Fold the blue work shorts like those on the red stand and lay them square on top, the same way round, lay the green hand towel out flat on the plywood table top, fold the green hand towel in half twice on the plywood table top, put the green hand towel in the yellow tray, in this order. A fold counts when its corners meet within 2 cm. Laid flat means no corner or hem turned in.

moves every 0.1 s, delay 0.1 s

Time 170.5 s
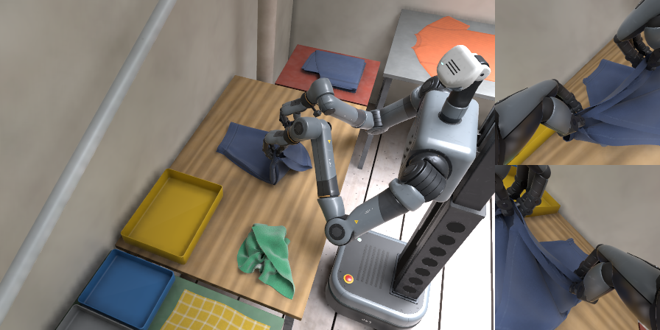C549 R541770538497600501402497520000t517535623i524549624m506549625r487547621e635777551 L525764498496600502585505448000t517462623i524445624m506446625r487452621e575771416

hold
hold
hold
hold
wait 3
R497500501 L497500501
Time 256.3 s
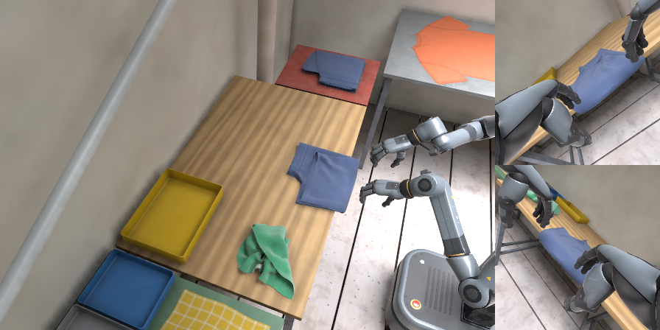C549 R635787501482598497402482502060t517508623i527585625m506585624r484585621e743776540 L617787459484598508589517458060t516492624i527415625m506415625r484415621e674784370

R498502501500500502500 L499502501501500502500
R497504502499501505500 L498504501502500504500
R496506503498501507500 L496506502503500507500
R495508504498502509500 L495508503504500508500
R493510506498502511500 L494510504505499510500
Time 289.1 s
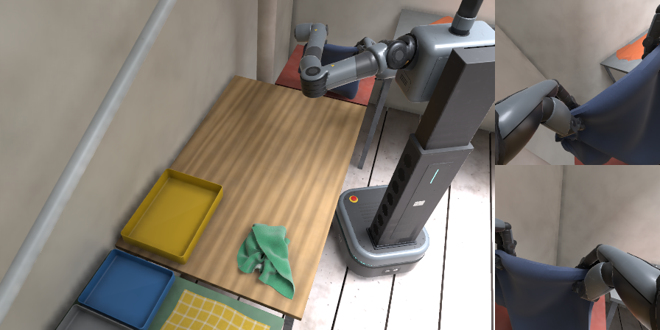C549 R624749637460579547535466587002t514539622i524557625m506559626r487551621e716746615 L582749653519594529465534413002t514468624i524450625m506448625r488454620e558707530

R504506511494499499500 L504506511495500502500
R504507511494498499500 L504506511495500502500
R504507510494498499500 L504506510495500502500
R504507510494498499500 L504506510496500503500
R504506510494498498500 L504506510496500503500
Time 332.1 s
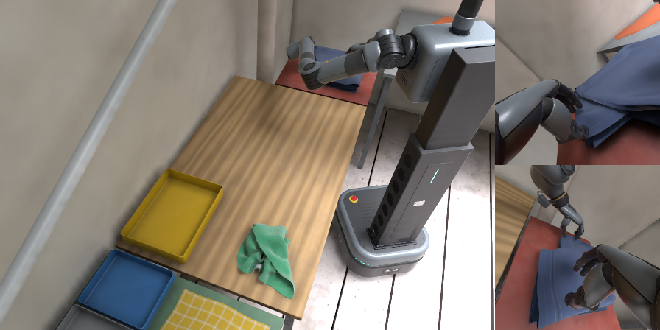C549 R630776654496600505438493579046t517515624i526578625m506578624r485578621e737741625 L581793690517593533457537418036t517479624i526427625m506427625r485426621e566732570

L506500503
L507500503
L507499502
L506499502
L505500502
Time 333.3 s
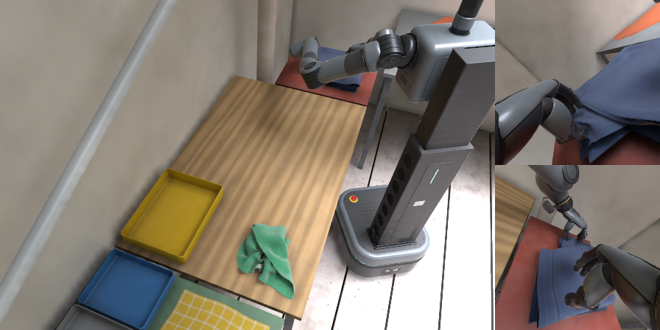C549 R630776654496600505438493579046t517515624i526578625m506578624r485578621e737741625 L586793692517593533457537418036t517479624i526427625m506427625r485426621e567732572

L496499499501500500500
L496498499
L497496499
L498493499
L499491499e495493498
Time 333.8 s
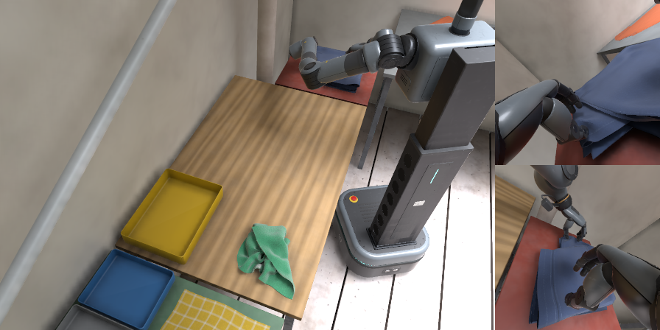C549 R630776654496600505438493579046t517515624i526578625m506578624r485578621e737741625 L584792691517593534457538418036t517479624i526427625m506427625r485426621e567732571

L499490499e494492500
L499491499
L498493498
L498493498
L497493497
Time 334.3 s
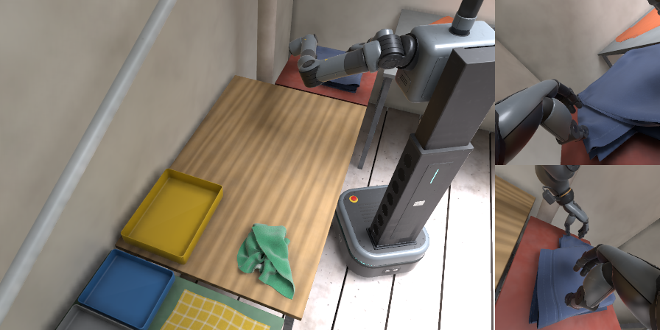C549 R630776654496600505438493579046t517515624i526578625m506578624r485578621e737741625 L583788691517593534457538418036t517479624i526427625m506427625r485426621e564729570

L497493496
L497493496
L496493496
L496494495
L496495494
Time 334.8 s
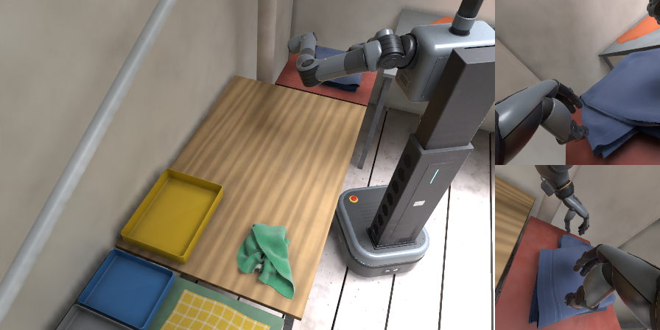C549 R630776654496600505438493579046t517515624i526578625m506578624r485578621e737741625 L582784689517593534457538418036t517479624i526427625m506427625r485426621e563726568

L496495495
L496496495
L496497495
L497498496
L498498498
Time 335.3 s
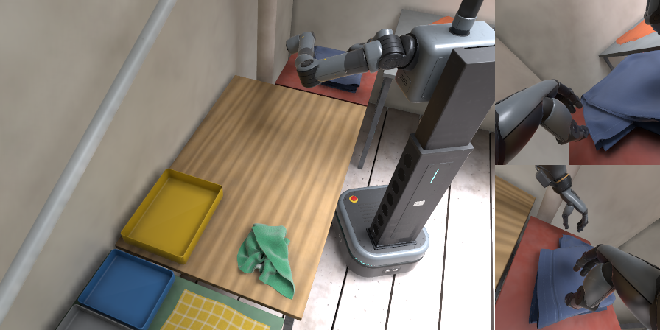C549 R630776654496600505438493579046t517515624i526578625m506578624r485578621e737741625 L579782686517593534457538418036t517479624i526427625m506427625r485426621e561725565

L499498499
hold
L500500500
hold
hold
L501500502
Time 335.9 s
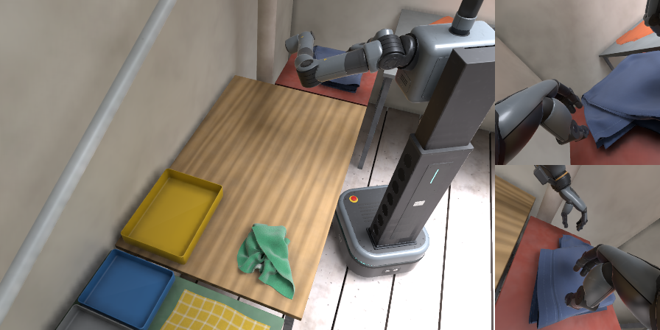C549 R630776654496600505438493579046t517515624i526578625m506578624r485578621e737741625 L579781685517593534457538418036t517479624i526427625m506427625r485426621e561724564

L503501505
L504502507
L505504509
L505506510
L506506511
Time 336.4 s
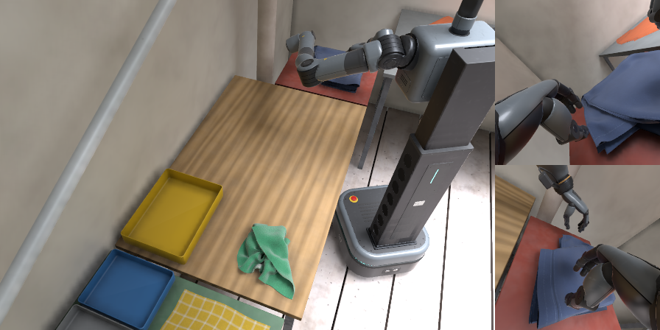C549 R630776654496600505438493579046t517515624i526578625m506578624r485578621e737741625 L580782688517593534457538418036t517479624i526427625m506427625r485426621e562726567

L505508510500499500500
L506509510
L504511508
L503511507500500500500
L502512504
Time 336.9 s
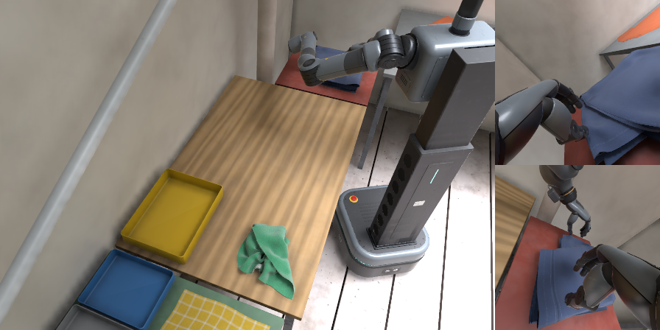C549 R630776654496600505438493579046t517515624i526578625m506578624r485578621e737741625 L583787694517593534458538418036t517479624i526427625m506427625r485426621e566729573

L501512501
L501509500
L500506500
L500503500
hold
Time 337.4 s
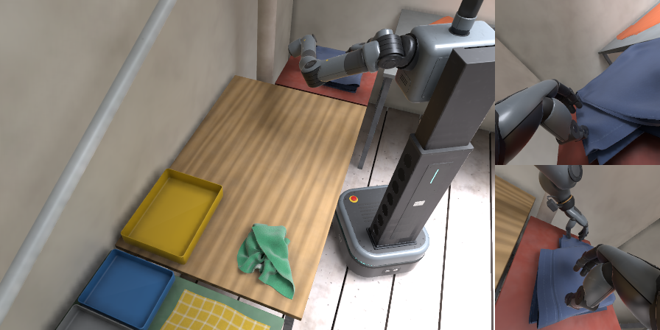C549 R630776654496600505438493579046t517515624i526578625m506578624r485578621e737741625 L584792695517593534458538418036t517479624i526427625m506427625r485426621e568732575

hold
hold
L500501500
L500502500
L500502500
L500502500t501501500
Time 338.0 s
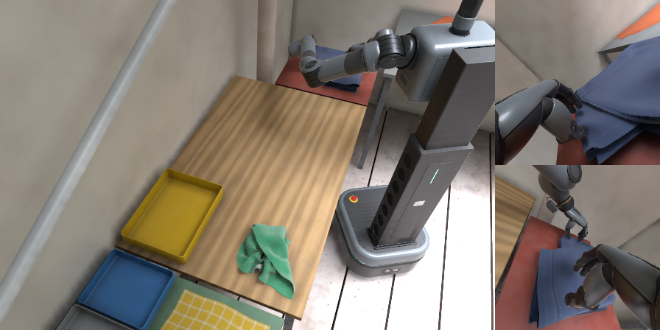C549 R630776654496600505438493579046t517515624i526578625m506578624r485578621e737741625 L584793695517593534458538418036t516479624i526427625m506427625r485426621e568732575

hold
L501502500
hold
hold
hold
L501502500
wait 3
Lt500502501
hold
hold
L500499500
L500497500
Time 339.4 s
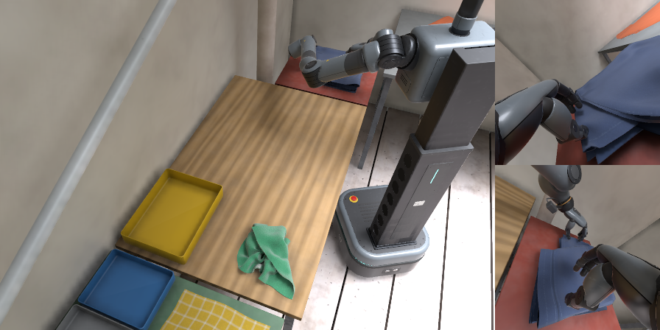C549 R630776654496600505438493579046t517515624i526578625m506578624r485578621e737741625 L584793695517593534458538418036t516479624i526427625m506427625r485426621e568733575

L501495502
L502493504t501501500
L504494508
L506497511t500499500
L506501510
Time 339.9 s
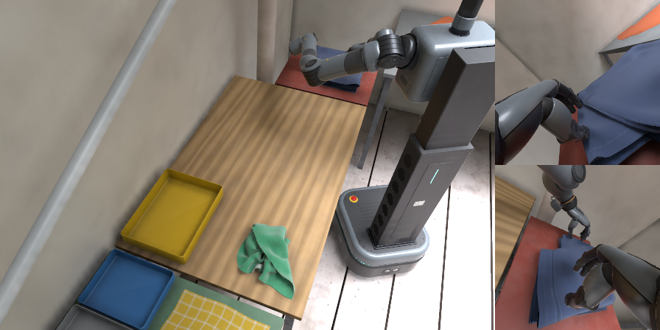C549 R630776654496600505439493579046t517515624i526578625m506578624r485578621e737741625 L585791697517593534458538418038t517481624i526427625m506427625r485426621e568732576

L504503508
L502505504
L501505501
hold
Lt500500499
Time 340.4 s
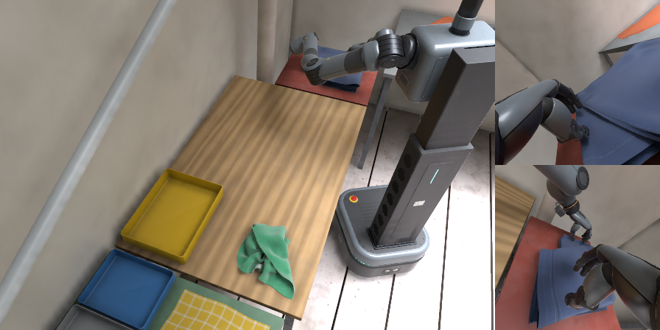C549 R630776654496600505438493579046t517515624i526578625m506578624r485578621e737741625 L586793700517593534458538418036t517480624i526427625m506427625r485426621e571733580

L500501500
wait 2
Lt499500500
hold
L500501500
L500502500
L500502500
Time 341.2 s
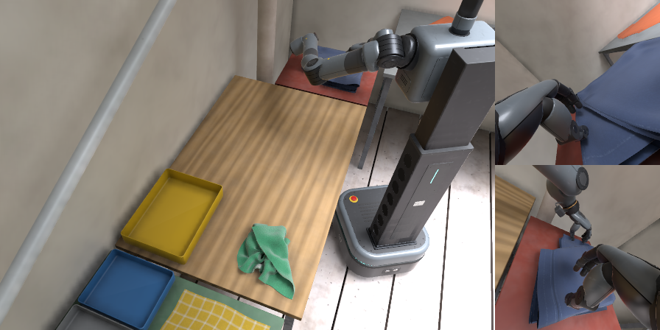C549 R630776654496600505438493579046t517515624i526578625m506578624r485578621e737741625 L586793700517593534458538418036t516479623i526427625m506427625r485426621e571733580

hold
L500502501
Lt500501501
hold
L501501500
L501502500
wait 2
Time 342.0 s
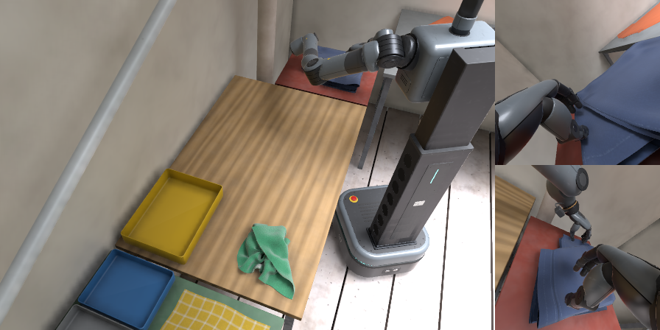C549 R630776654496600505438493579046t517515624i526578625m506578624r485578621e737741625 L586793700517593534458538417036t516479624i526427625m506427625r485426621e571733580

Lt501501500
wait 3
R504498503500501500500 L501496500t500507500i500495500m500495500r500496500
R510496506500502500500 L501489500t500508500r500495500
R517493509500503501500 L501481500499500500500t500508500
R523491511500505501500 L501476499499498500500t500502500
R528491513500506500500 L503475496498496501500t500499500
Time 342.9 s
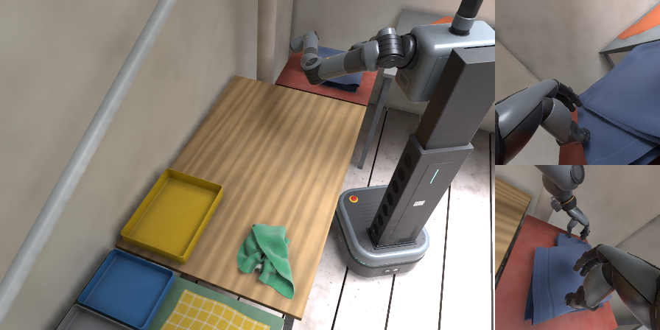C549 R634774656495600506441493580046t517515624i526578625m506578624r485578621e741741625 L586789700517593533458537417047t517486624i526422625m506422625r485422621e569732579

R531491515500505500500 L506477492497494501500
R532491515501505500500e526494499 L510479487496493501500
R533491515501506500500 L514483483496493501500
R533492516500506500500 L516484480497493501500
R533492517500506500500 L517485478497493501500
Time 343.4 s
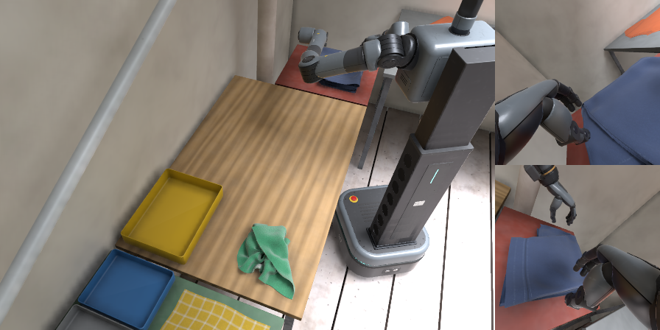C549 R651769664495600507449492586046t517515624i526578625m506578624r485578621e754739623 L590777694512595529466531411047t517485624i526422625m506422625r485422621e564726572

R532492517501506500500 L518486478496493502500
R531493518501506500500 L519486478496493502500
R531494519500506500500e521491497 L520487478496493501500
R531493520500506500500 L522487477495494500500
R530492520501506500500 L524488477495494500500
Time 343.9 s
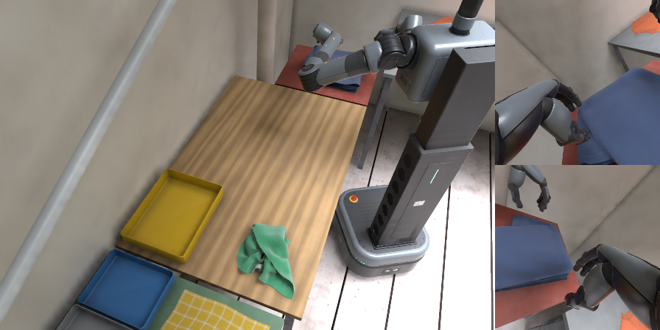C549 R668765673496600508459491591046t517515624i526578625m506578624r485578621e766736620 L600769682506597524478525406047t517485624i526422625m506422625r485422621e563729562

R528494519500506500500 L525488477496495501500
R527495519500506500500 L526490476496495501500
R526495519501506500500 L526491476495495500500
R524495519501505500500 L527492476496495500500
R522495518500505500500 L527493477496496501500
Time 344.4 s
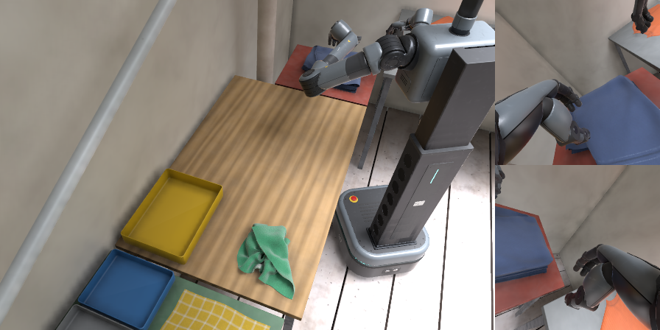C549 R684762683496599509470490595046t517515624i526578625m506578624r485578621e774732618 L613763668503599517488517402047t517485624i526422625m506422625r485422621e564732558

R520496517500505500500 L525494478496496500500
R516497515501504500500 L523495481497496500500
R512498511501503499500e505494501 L518497485497497500500
R509498507500503499500 L513498489
R504499504
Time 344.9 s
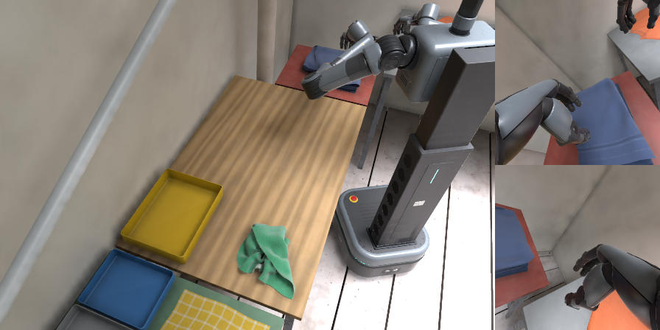C549 R694760691497599510477489597046t517515624i526578625m506578624r485578621e778730617 L625760657501599511495511401047t517485624i526422625m506422625r485422621e566735559

hold
R500500500 L500500500
hold
hold
B496500499
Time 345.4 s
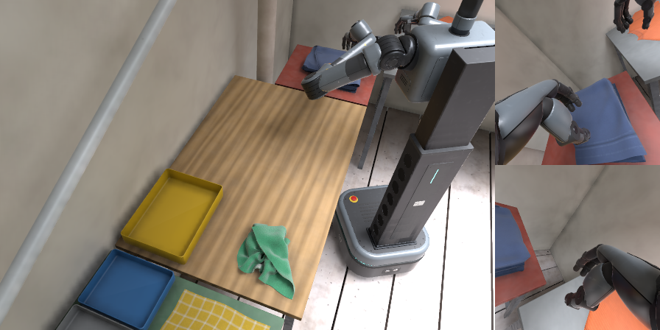C549 R695760692498599510479490597046t517515624i526578625m506578624r485578621e778729617 L626760656501599510495510401047t517485624i526422625m506422625r485422621e567736559

B490500498
B482500496
B475500495
B468500494
B461500493
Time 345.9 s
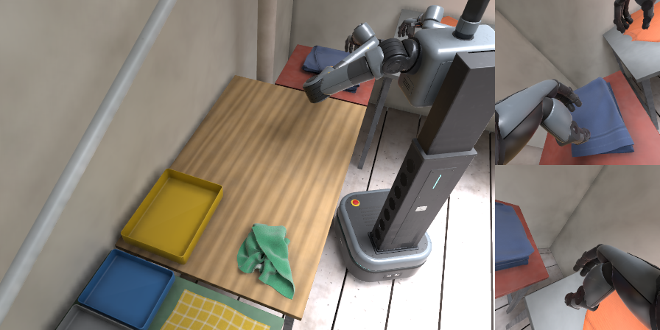C549 R698760684498599510480490597046t517515624i526578625m506578624r485578621e780729609 L629760648501599510494510401047t517485624i526422625m506422625r485422621e568736554

B454500491
B449500489
B444501487
B440501486
B435501487
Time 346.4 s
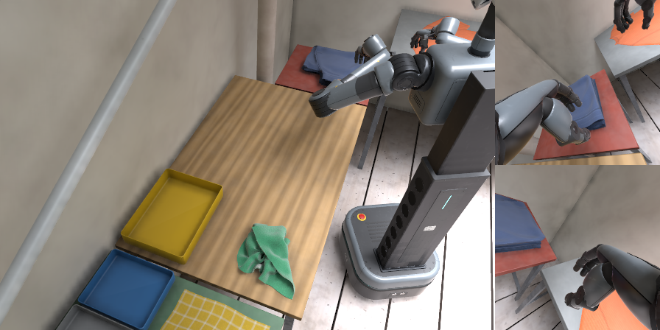C549 R707760656498599510484490598046t517515624i526578625m506578624r485578621e785729580 L637760624502599510490510401047t517485624i526422625m506422625r485422621e571736533

B432501487
B430501485
B429501485
B428501486
B427501485
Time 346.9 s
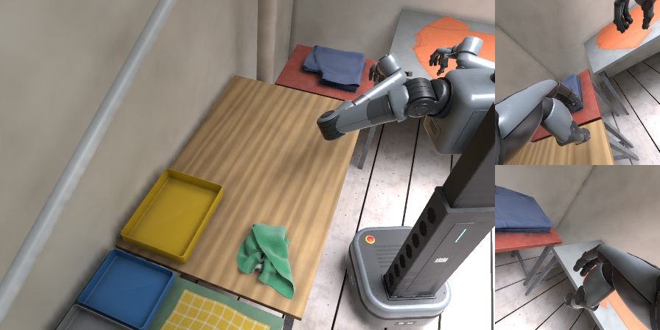C549 R717760618499599510489490599046t517515624i526578625m506578624r485578621e791729538 L645760589502599510484510402047t517485624i526422625m506422625r485422621e575736503

B428501485
B430501485
B432501486
B435501486
B439501487
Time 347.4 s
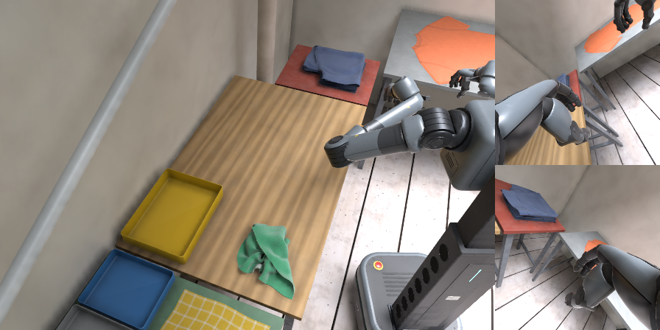C549 R725760578499599510495490599046t517515624i526578625m506578624r485578621e795729494 L652760553503599510479510403047t517485624i526422625m506422625r485422621e577736471

B444501488
B449501490
B454500492
B460500493
B467500493
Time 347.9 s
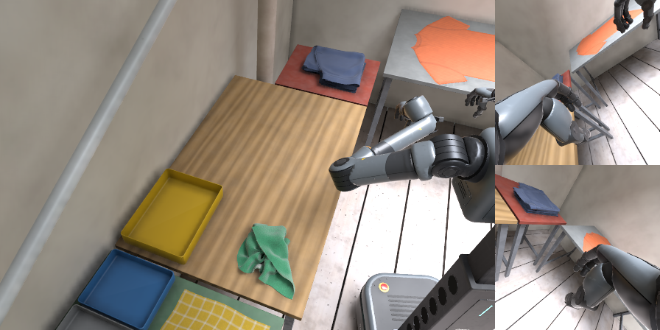C549 R730759548500599511499489599046t517515624i526578625m506578624r485578621e796729460 L655760526503599510475511404047t517485624i526422625m506422625r485422621e577736446

B474500493
B481500496
B489500497
hold
B500500503
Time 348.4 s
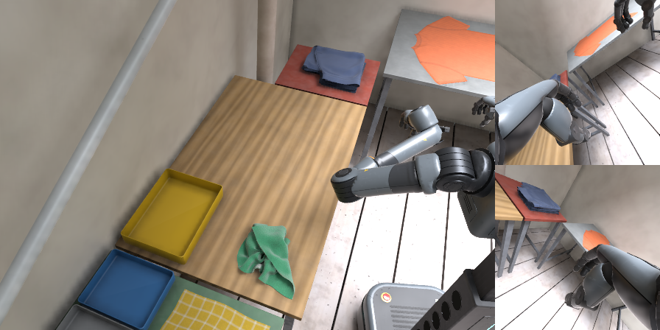C549 R731759536500599511500489599046t517515624i526578625m506578624r485578621e796729445 L656759515503599510473511404047t517485624i526422625m506422625r485422621e577736435

B501500510
B501500518
B502500525
R498499499 L499499499500499500500 B503500531
L499500500 B503500537
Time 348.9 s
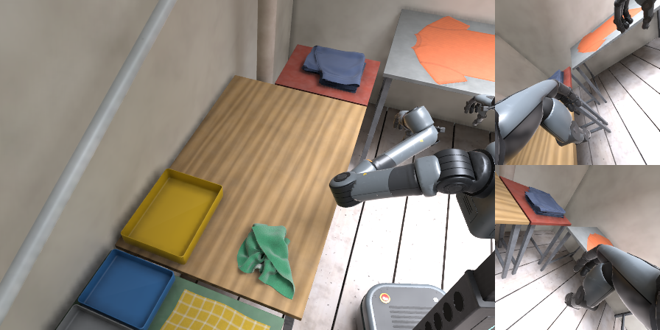C549 R723759539499599510495490599046t517515624i526578625m506578624r485578621e794729450 L649760514503599510479510403047t517485624i526422625m506422625r485422621e575736430

B503500543
B504500549
L499499499 B504500555
L499500499 B504500560
R499500500 L499500499 B505501564
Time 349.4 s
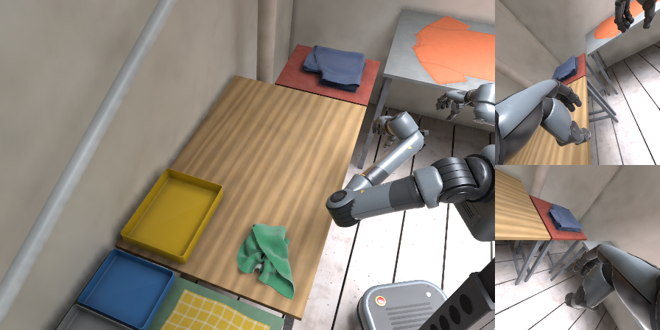C549 R696760546498599510477490597046t517515624i526578625m506578624r485578621e782729469 L628760508501599510498510401047t517485624i526422625m506422625r485422621e570736413

R499500500 B506501568
R499500500 B506501572
B506501576
B506501579
B506501581
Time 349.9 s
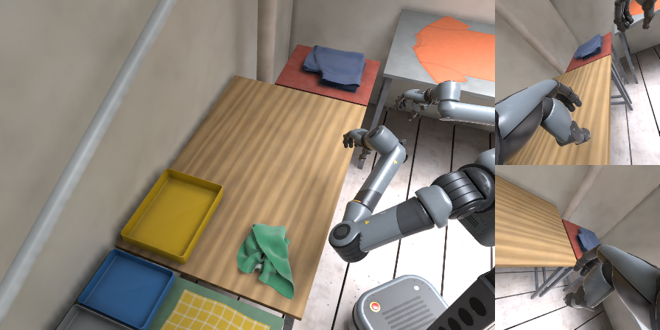C549 R654760545495599509452490587046t517515624i526578625m506578624r485578621e758729494 L599760491498599510524510403047t517485624i526422625m506422625r485422621e569736385

R499499499500499500500 B506501583
B506501585
R500500500 B506501586
L500500499 B507501585
B507501584
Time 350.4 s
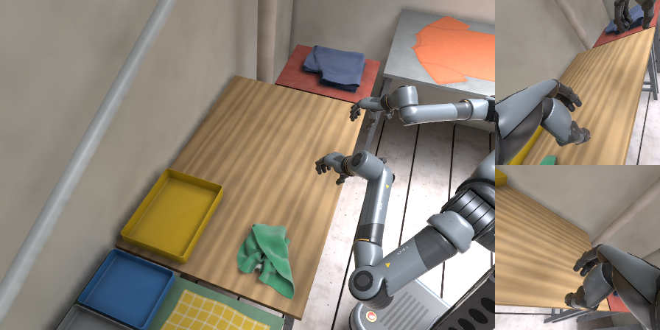C549 R608760531492599507427490567046t517515624i526578625m506578624r485578621e723729515 L573760462495599509553510416047t517485624i526422625m506422625r485422621e577736352

B506501584
B506501583
B506501581
B506501578
B505501574
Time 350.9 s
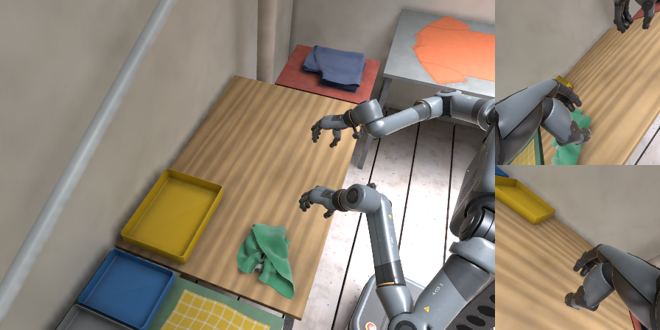C549 R569760503491599504410490542046t517515624i526578625m506578624r485578621e683729523 L556760426493599507576510436047t517485624i526422625m506422625r485422621e594736323

B505501571
B505501567
R501499501 B505501563
B504501558
L500500501 B504501553
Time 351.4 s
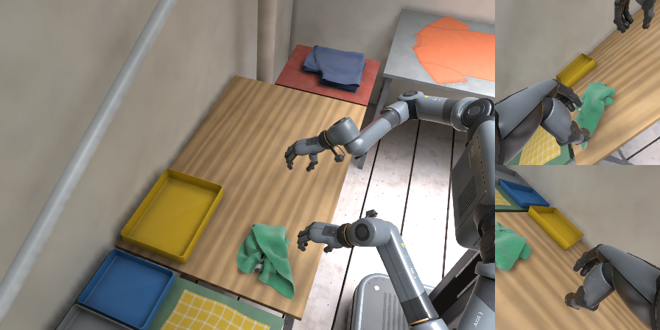C549 R544760472490599502402490517046t517515624i526578625m506578624r485578621e649729521 L552760395491599505590510458047t517485624i526422625m506422625r485422621e616736304

B503501547
B503501541
B502501536
B502501530
R501500501 B501501522
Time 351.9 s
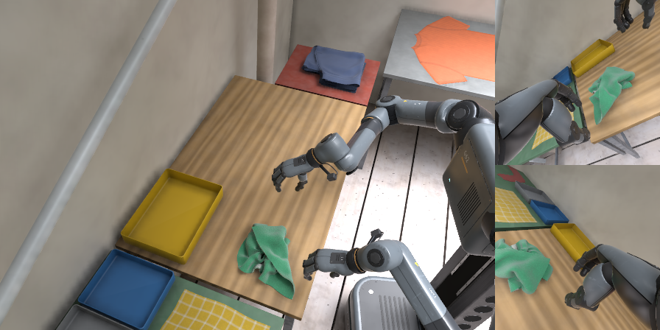C549 R533760450490599500401490501046t517515624i526578625m506578624r485578621e627729514 L553760375490599503596510473047t517485624i526422625m506422625r485422621e632736295

L500499501 B501501515
R500500502 L500499502 B501501509
hold
R500500501500501500500
hold
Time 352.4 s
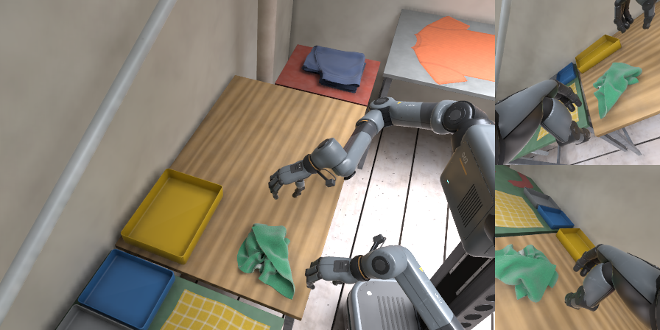C549 R531760444490599500401490497046t517515624i526578625m506578624r485578621e621729512 L554760370490599503597510477047t517485624i526422625m506422625r485422621e636736293

hold
hold
hold
R495500497500499499500 B500500500
R490500494501498497500
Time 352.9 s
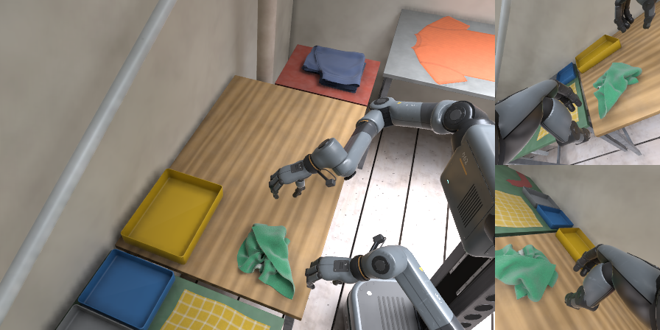C549 R531760445490599500401490498046t517515624i526578625m506578624r485578621e621729512 L554760370490599503597510476047t517485624i526422625m506422625r485422621e636736293

R485501490501497495500
R481502487501497494500
R477504484501496492500
R475505483502495491500
R475508483502494490500
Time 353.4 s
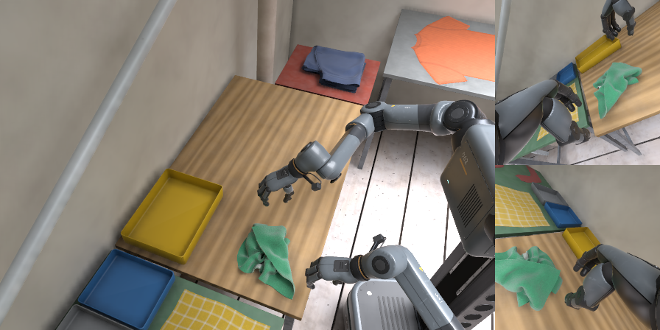C549 R521761438502600501400502492046t517515624i526578625m506578624r485578621e611727504 L554760370490599503597510477047t517485624i526422625m506422625r485422621e636736293

R476510483502494490500
R478513485502494489500
R481515487501494489500
R485517490501494490500
R488517492502494490500
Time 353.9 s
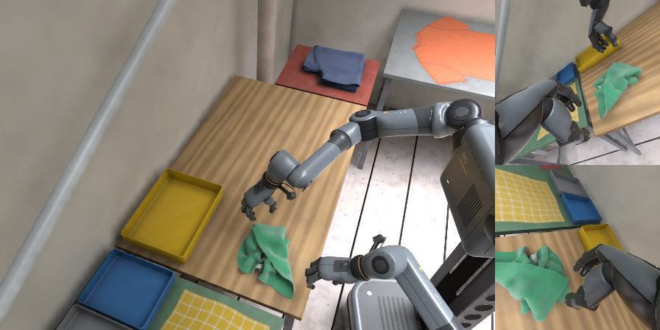C549 R510768431522597506405523481046t517515624i526578625m506578624r485578621e597722487 L554760370490599503597510477047t517485624i526422625m506422625r485422621e636736293

R492518494502493489500
R495520496502494489500
R498525498503495491500
R501528500503495492500
R503528501502496494500
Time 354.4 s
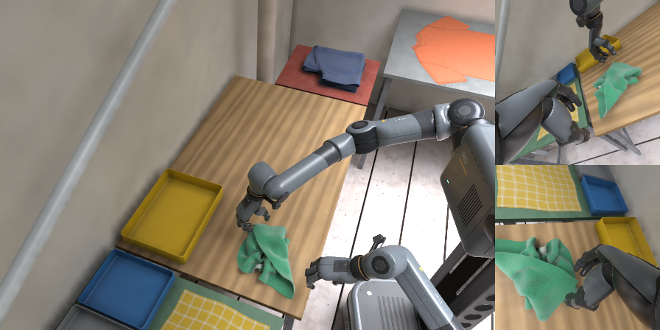C549 R508779429540591513414542472046t517515624i526578625m506578624r485578621e591717469 L554760370490599503597510477047t517485624i526422625m506422625r485422621e636736293

R503524501502498497500
R502519501
R502513502500500500500
R501507502
R500502500
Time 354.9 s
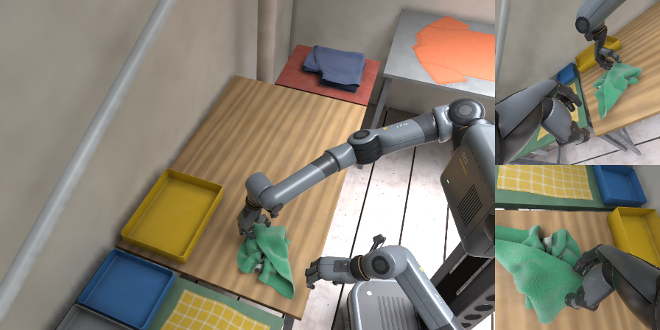C549 R509790430544588516417547470046t517515624i526578625m506578624r485578621e591718459 L554760370490599503597510477047t517485624i526422625m506422625r485422621e636736293

hold
hold
hold
R501501501
R503502502
R505502503
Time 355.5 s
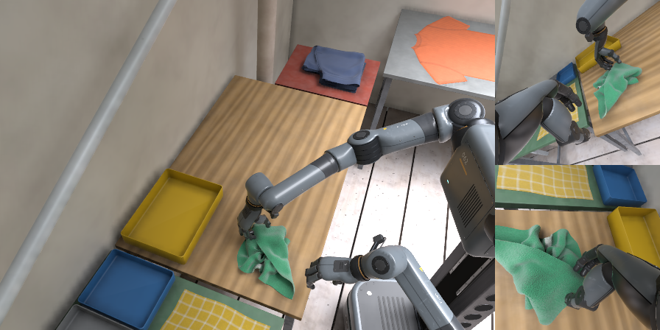C549 R509790429544588516417547470046t517515624i526578625m506578624r485578621e591718459 L554760370490599503597510477047t517485624i526422625m506422625r485422621e636736293

R507502503
R509501503
R510500504
R509499504
R508500503
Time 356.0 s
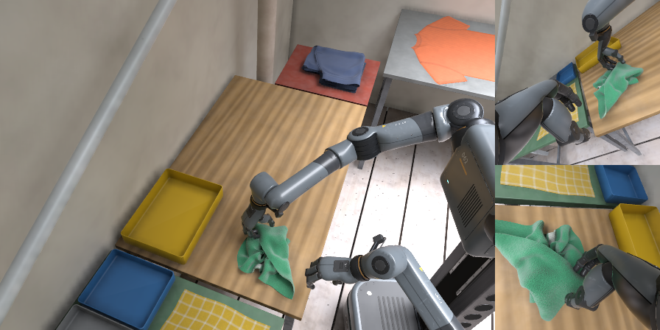C549 R513791431544588516417547470046t517515624i526578625m506578624r485578621e593722467 L554760370490599503597510476047t517485624i526422625m506422625r485422621e636736293

R507500502e502501511
R505500502
hold
hold
hold
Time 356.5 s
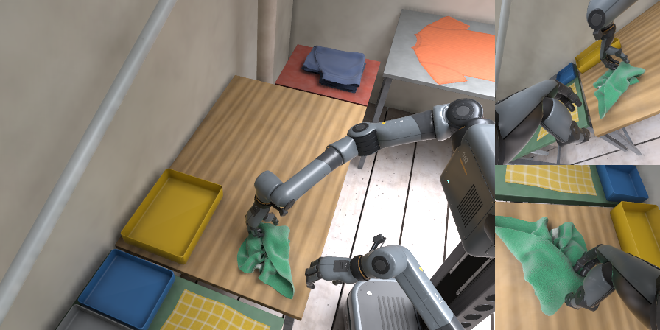C549 R516791432544588516417547470046t517515624i526578625m506578624r485578621e594724472 L554760370490599503597510476047t517485624i526422625m506422625r485422621e636736293

hold
hold
hold
R499500499
R497500499
R494499498501500500500
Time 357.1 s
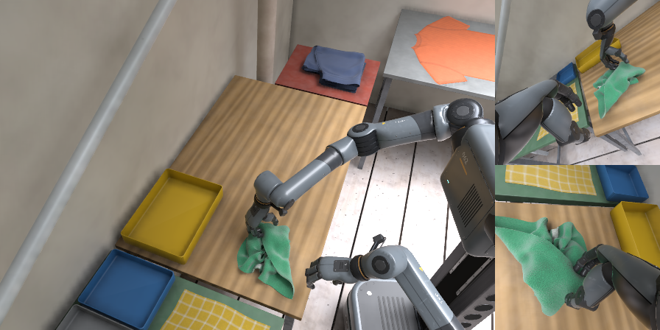C549 R516791432544588516417547470046t517515624i526578625m506578624r485578621e594723472 L554760370490599503597510477047t517485624i526422625m506422625r485422621e636736293

R492499496
R491500495
R490499496
R490499497
R491499497
